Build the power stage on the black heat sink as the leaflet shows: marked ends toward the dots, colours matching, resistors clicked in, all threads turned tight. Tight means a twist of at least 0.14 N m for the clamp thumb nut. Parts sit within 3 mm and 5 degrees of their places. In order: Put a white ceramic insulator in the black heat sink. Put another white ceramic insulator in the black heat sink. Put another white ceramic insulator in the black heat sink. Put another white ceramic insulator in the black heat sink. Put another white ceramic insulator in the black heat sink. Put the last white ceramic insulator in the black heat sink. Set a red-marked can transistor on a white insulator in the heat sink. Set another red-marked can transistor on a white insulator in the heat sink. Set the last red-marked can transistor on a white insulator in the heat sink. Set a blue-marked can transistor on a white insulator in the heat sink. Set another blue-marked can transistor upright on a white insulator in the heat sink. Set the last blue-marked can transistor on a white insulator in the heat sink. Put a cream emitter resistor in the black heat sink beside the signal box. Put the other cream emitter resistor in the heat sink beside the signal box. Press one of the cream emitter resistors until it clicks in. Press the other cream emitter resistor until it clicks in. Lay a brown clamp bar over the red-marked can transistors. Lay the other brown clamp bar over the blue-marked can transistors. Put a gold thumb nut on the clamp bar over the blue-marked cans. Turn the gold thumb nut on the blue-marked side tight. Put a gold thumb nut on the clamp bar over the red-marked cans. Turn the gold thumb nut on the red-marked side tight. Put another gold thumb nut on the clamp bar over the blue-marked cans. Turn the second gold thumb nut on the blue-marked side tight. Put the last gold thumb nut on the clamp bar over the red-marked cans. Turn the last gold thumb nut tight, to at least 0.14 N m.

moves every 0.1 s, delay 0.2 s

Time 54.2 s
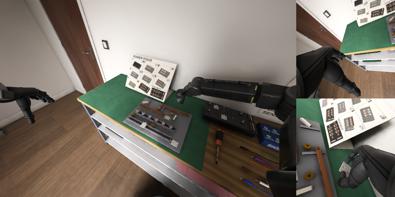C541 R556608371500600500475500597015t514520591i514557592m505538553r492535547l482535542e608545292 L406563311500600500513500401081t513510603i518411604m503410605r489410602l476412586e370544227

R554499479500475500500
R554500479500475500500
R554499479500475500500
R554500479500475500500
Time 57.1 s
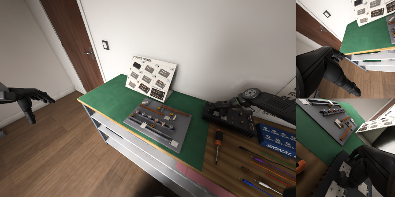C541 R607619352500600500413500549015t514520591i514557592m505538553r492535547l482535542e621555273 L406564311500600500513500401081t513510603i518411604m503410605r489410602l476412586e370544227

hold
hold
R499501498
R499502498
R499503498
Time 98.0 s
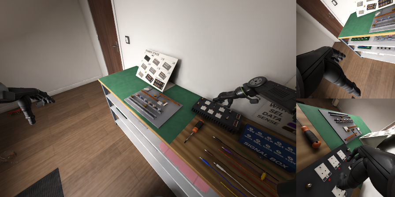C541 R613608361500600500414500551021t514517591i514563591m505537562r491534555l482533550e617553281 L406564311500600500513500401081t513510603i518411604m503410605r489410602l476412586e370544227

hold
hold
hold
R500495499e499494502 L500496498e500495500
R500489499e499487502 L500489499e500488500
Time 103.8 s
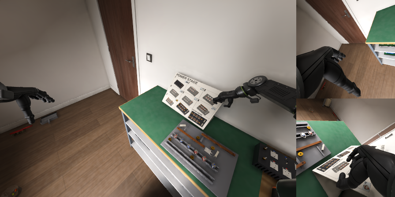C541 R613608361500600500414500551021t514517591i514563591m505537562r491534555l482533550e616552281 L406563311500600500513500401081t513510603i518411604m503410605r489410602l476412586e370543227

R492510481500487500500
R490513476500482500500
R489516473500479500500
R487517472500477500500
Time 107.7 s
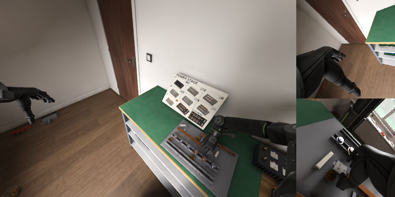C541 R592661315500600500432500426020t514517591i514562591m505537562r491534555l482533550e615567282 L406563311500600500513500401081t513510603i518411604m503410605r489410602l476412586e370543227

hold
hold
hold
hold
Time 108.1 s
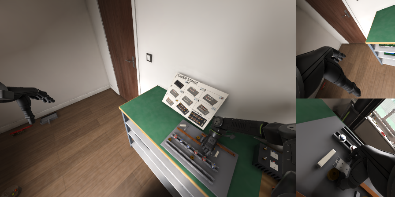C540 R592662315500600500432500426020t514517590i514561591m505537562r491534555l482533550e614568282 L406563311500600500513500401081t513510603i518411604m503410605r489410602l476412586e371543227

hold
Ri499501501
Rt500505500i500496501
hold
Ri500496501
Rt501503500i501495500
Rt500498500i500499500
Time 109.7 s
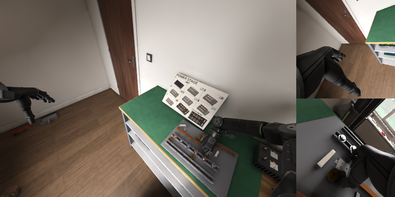C540 R592662315500600500432500426014t514520590i514558591m506537557r492534551l482533546e614568282 L406563311500600500513500401081t513510603i518411604m503410605r489410602l476412586e371543227

R501500499
R501496499
R501490499m500501498r500501498l500500498
R500480499
R500470499
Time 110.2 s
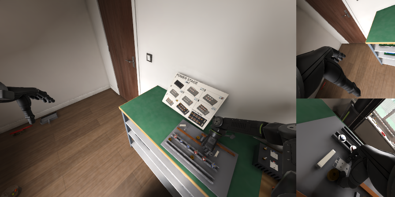C541 R592662315500600500432500426014t514520591i514557591m506537554r492534549l483534545e615567282 L406563311500600500513500401081t513510603i518411604m503410605r489410602l476412586e371543227

R501457499500501500500
R502448499500503500500
R507450500500509500500
R512460502500516500500
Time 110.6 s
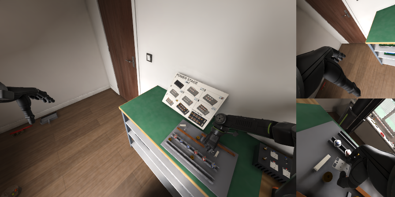C541 R592651315500600500432500427015t514520591i514557591m506538553r492534548l482534543e619562276 L406563311500600500513500401081t513510603i518411604m503410605r489410602l476412586e370543227

R516475503500521500500
R517488503500523501500
R518495504500524501500
R518499504500524500500
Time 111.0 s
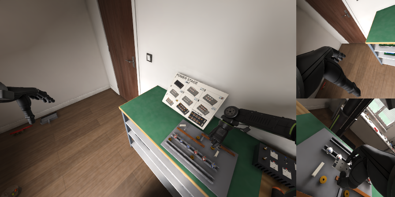C540 R596639316500600500420501440015t514520591i514557591m506538553r492534548l482534543e623558269 L406563311500600500513500401081t513510603i518411604m503410605r489410602l476412586e370543227

R518499504500524500500
R518500503500524500500
R516499502500522500500
R514500502500519500500
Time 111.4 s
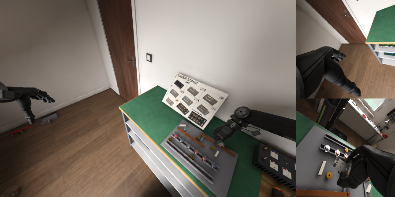C541 R602638318500600500406500465015t514520591i514557591m506538553r492534548l482534543e624558264 L406563311500600500513500401081t513510603i518411604m503410605r489410602l476412586e370543227

R510499501500514500500
R507500501500510500500
R504499500
hold
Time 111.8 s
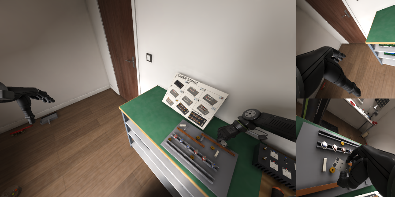C540 R607638319500600500401500485015t514520591i514557591m506538553r492534548l482534543e625558261 L406563311500600500513500401081t513510603i518411604m503410605r489410602l476412586e370543227

R501499499501501500500
hold
hold
hold
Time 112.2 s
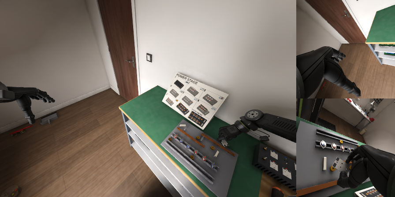C541 R608638319500600500401500489015t514520591i514557591m506538553r492534548l482534543e625558261 L406563311500600500513500401081t513510603i518411604m503410605r489410602l476412586e370543227

R503499500500504500500
R508499500500508500500
R512499500500512500500
R514499500500514500500
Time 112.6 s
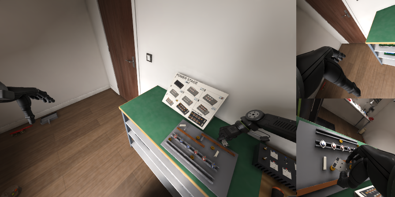C541 R609638319500600500400500493015t514520591i514557591m506538553r492534548l482534543e625558260 L406563311500600500513500401081t513510603i518411604m503410605r489410602l476412586e370543227

R512499500500513500500
R509500500500509500500
R505500500500505500500
R502500500500503499500
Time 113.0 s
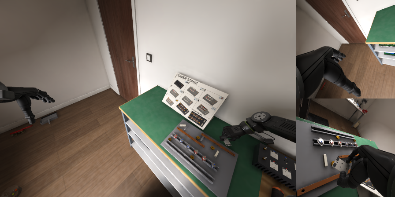C540 R613638319500600500400500507015t514520591i514557591m506538553r492534548l482534543e626557258 L406563311500600500513500401081t513510603i518411604m503410605r489410602l476412586e370543227

hold
R500499499
R500499499500500500500
hold
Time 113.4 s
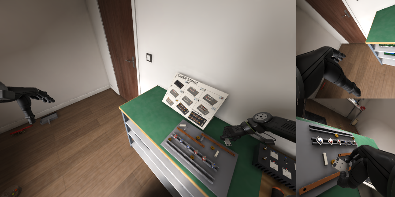C540 R614638320500600500400500510015t514520591i514557591m506538553r492534548l482534543e626557258 L406563311500600500513500401081t513510603i518411604m503410605r489410602l476412586e370543227

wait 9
Re500501500
Re500501500
Re500500500
Re499500500
Re499500500
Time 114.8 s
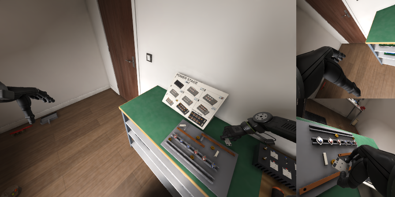C540 R613638320500600500400500510015t514520591i514557591m506538553r492534548l482534543e626557258 L406563311500600500513500401081t513510603i518411604m503410605r489410602l476412586e370543227

Re499500500
Re499500500
Re499500500
Re499500500
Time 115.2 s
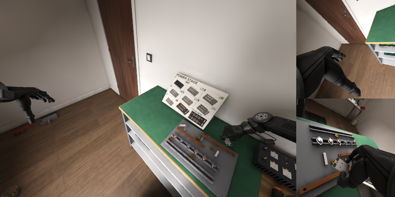C540 R613638320500600500400500510015t514520591i514557591m506538553r492534548l482534543e626557258 L406563311500600500513500401081t513510603i518411604m503410605r489410602l476412586e370543227

Re500521489
R499499499e500530485
Re499539480
R505500494
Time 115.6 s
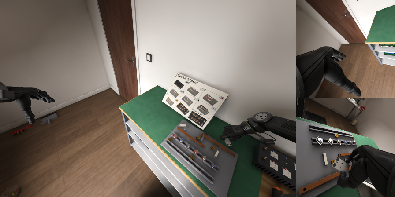C540 R613638320500600500400500509015t514520591i514557591m506538553r492534548l482534543e626558259 L406563311500600500513500401081t513510603i518411604m503410605r489410602l476412586e370543227

hold
hold
hold
hold
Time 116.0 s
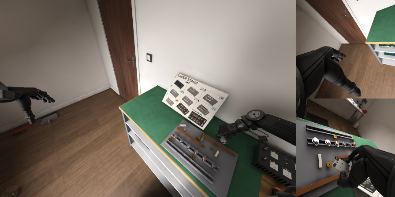C541 R609639322499600499400499505015t514520591i514557591m506538553r492534548l482534543e626566256 L406563311500600499513499401081t513510603i518411604m503410605r489410602l476412586e371543227

hold
R502499499500504500500
R504500498500508500500
R508499496500514500500
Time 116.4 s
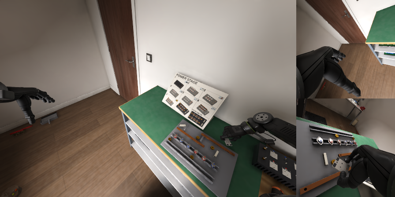C540 R614638320500600500401500510015t514520591i514557591m506538553r492534548l482534543e626567253 L406563311500600500513500401081t513510603i518411604m503410605r489410602l476412586e370543227

R511499494500518500500
R514499493500521500500
R515499493501523500500
R516499493501524499500
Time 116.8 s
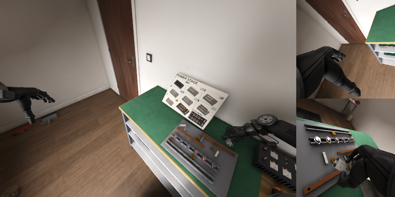C541 R616638319500600499403500526015t514520591i514557591m506538553r492534548l482534543e626567248 L406563311500600500513500401081t513510603i518411604m503410605r489410602l476412586e370543227

R516499494500525499500
R516499493500524500500
R516499494500524500500e495515475
R515499494500524500500
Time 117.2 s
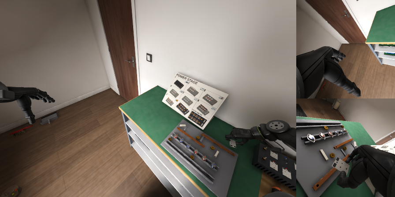C540 R622638317500600500415500552015t514520591i514557591m506538553r492534548l482534543e625572238 L406563311500600500513500401081t513510603i518411604m503410605r489410602l476412586e370543227

R515499494500524500500e493516477
R515500493500524500500e492516478
R515500493500524500500e492515480
R515499494501524499500e490517480
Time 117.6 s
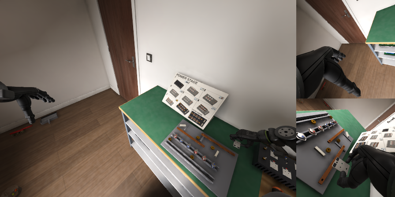C540 R627638315500600500432500574015t514520591i514557591m506538553r492534548l482534543e623577231 L406563311500600500513500401081t513510603i518411604m503410605r489410602l476412586e370543227

R515499494500524499500e491514482
R515499494500524499500
R516499494500524500500e492511485
R516500494501524500500e490513486
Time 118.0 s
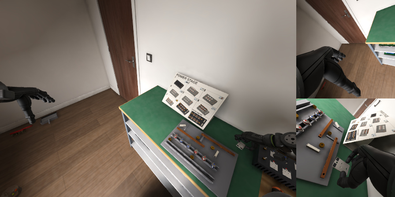C540 R633638313500600500456500590015t514520591i514557591m506538553r492534548l482534543e620582224 L406563311500600500513500401081t513510603i518411604m503410605r489410602l476412586e370543227

R515500493501524500500e491512487
R515500494500524500500
R515499494500524500500
R515499494500524500500
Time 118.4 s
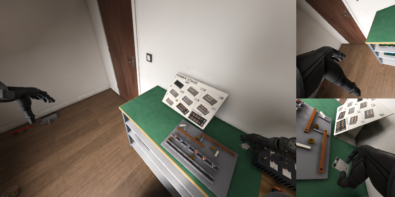C540 R638638311500600500483500599015t514520591i514557591m506538553r492534548l482534543e618586220 L406563311500600500513500401081t513510603i518411604m503410605r489410602l476412586e370543227

R515499494500524499500
R516500493500524499500
R515499494500524499500
R516499494500524500500
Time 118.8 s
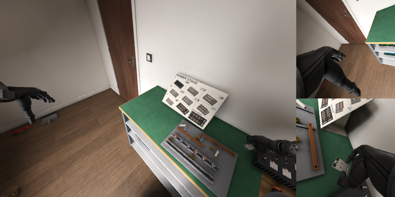C540 R643638310500600500511500599015t514520591i514557591m506538553r492534548l482534543e616587217 L406563311500600500513500401081t513510603i518411604m503410605r489410602l476412586e370543227

R515499494500524500500
R515500494500524500500
R515500494500524499500
R516499494500524499500
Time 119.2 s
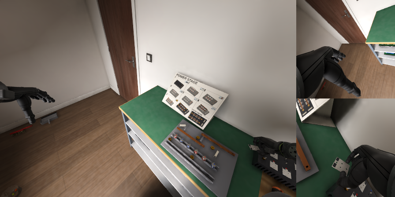C540 R649638308500600500538500592015t514520591i514557591m506538553r492534548l482534543e615589216 L406563311500600500513500401081t513510603i518411604m503410605r489410602l476412586e370543227

R516500493500525500500
R515499494500524500500
R515500494500524500500
R515499494500524499500
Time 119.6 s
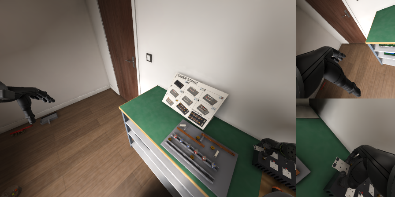C540 R654638306500600500563500578015t514520591i514557591m506538553r492534548l482534543e613592218 L406563311500600500513500401081t513510603i518411604m503410605r489410602l476412586e370543227

R515499494500524499500e502501508
R515499494500524499500e503499509
R516499494500524499500e503500511
R516499494500524500500e502503513
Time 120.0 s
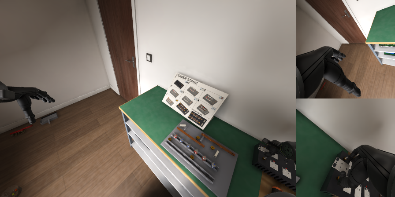C540 R659638304500600500582500557015t514520591i514557591m506538553r492534548l482534543e613594220 L406563311500600500513500401081t513510603i518411604m503410605r489410602l476412586e370543227

R516500494500524500500e503502514
R515499494500524500500e507494513
R515499494500524499500e512485512
R515499494500524499500e516477512
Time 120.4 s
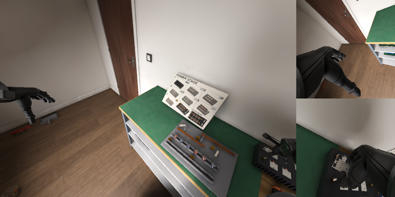C540 R665638302499600500595500532015t514520591i514557591m506538553r492534548l482534543e614594224 L406563311500600500513500401081t513510603i518411604m503410605r489410602l476412586e370543227

R516499494500524499500e518473514
R516499493500524500500e518471517
R515499494500524500500e516471518
R515498494500524500500e515471521
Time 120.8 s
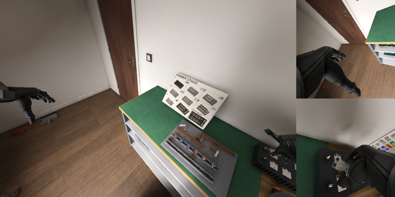C540 R670638300500600500600500504015t514520591i514557591m506538553r492534548l482534543e620586229 L406563311500600500513500401081t513510603i518411604m503410605r489410602l476412586e370543227

R515498494500524500500e513470522
R515498493500524500500e512470526
R516499493500524500500e510469528
R515499494500524500500e508468531
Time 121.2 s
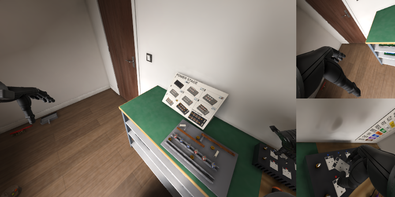C540 R675638299500600500597500476015t514520591i514557591m506538553r492534548l482534543e624576236 L406563311500600500513500401081t513510603i518411604m503410605r489410602l476412586e370543227

R515499494500524500500e506472535
R514498494499523500500e502479534
R514498494500522499500e500487532
R515502493500521499500
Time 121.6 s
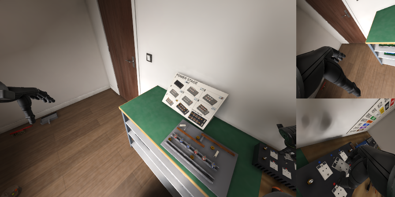C540 R680639297499600500587501450015t514520591i514557591m506538553r492534548l482534543e626567247 L406563311500600500513500401081t513510603i518411604m503410605r489410602l476412586e370543227

R514510493500518499500e493517524
R510517495500515500500e490525524
R504521498500509500500e491524521
R500520501e492519516
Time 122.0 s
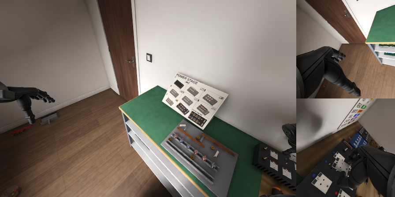C540 R685641294500600500572500431015t514520591i514557591m506538553r492534548l482534543e625570255 L406563311500600500513500401081t513510603i518411604m503410605r489410602l476412586e370543227

R499516501e494515511
R499511500e496511507
R499506499500501500500e496507505
Re498503504
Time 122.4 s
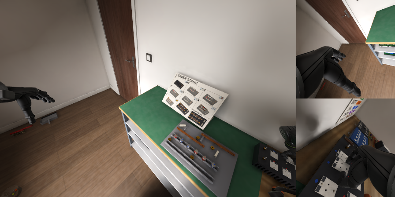C541 R686647295500600500568500427015t514520591i514557591m506538553r492534548l482534543e622575259 L406563311500600500513500401081t513510603i518411604m503410605r489410602l476412586e370543227

R499501499
hold
hold
R500499499
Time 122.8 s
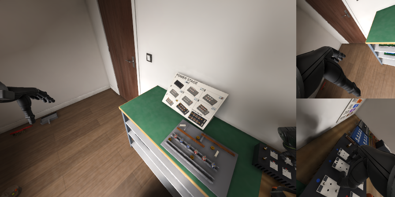C540 R686649295499600500567500426015t514520591i514557591m506538553r492534548l482534543e622576260 L406563311500600500513500401081t513510603i518411604m503410605r489410602l476412586e370543227

hold
hold
hold
R500501499500499499500
R500503499500498499500
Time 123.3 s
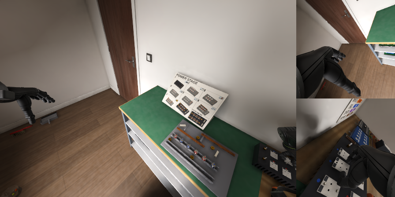C540 R686649295500600500567500426015t514520591i514557591m506538553r492534548l482534543e621577261 L406563311500600500513500401081t513510603i518411604m503410605r489410602l476412586e370543227

R500504498
R499504499
R499504499
R499504499
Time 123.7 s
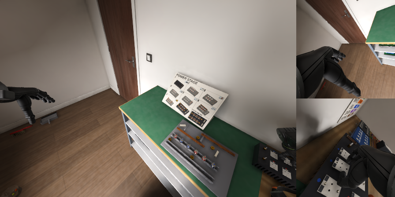C540 R686650295500600500569500427015t514520591i514557591m506538553r492534548l482534543e621577260 L406563311500600500513500401081t513510603i518411604m503410605r489410602l476412586e370543227

R500503499
R500502499
R499501499
hold
